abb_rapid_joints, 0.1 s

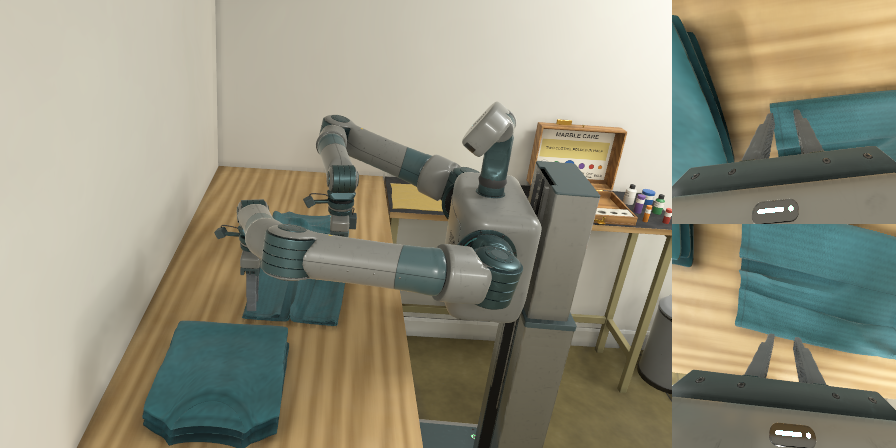R joints 101 32 -91 135 -80 88 -82, 411 -108 114, 0 -1 -100, 6 -100 1, 36. L joints 98 12 -105 87 -81 77 -104, 623 -7 41, 0 0 -100, 6 -100 0, 36. Torso joints 601. Base. Camera 371 1413 977, 3 -90 -44, -100 -6 6
T_ROB_R: MoveAbsJ [100.6,32.5,-90.8,134.5,-80.5,87.7,-81.7], vmax, fine, tool0;
T_ROB_R: g_MoveTo 36.2;
T_ROB_L: MoveAbsJ [98.4,12.3,-104.8,87.4,-81.1,77.3,-103.6], vmax, fine, tool0;
T_ROB_L: g_MoveTo 36.2;
Set_torso [600.8];
Set_base [0.0,0.0,0.0];

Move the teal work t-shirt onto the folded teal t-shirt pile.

T_ROB_R: MoveAbsJ [98.2,25.1,-91.8,131.2,-83.7,86.4,-77.7], vmax, fine, tool0;
T_ROB_L: MoveAbsJ [98.0,12.3,-105.0,87.4,-81.5,76.9,-103.5], vmax, fine, tool0;
Set_base [0.0,0.2,0.0];
